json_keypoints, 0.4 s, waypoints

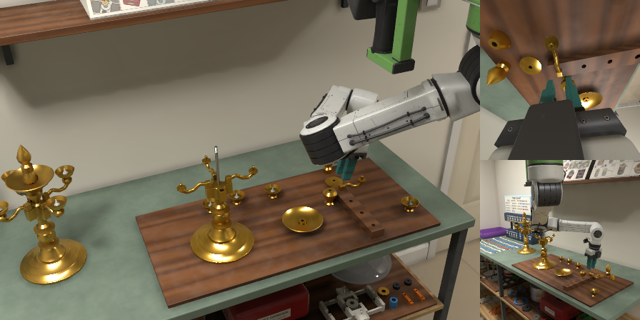R 707 98 99, 0 21 -98, -100 1 0, 23. Base. Camera -475 847 1035, 79 -28 -54, -36 -93 -4
{"arm": {"points": [707.0, 73.6, 216.6, 728.9, 98.3, 99.2, 685.9, 98.6, 99.2]}, "base": [0.0, 0.0, 0.000]}

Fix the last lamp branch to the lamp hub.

{"arm": {"points": [707.6, 73.7, 172.2, 729.5, 98.2, 54.8, 686.4, 98.5, 54.7]}}
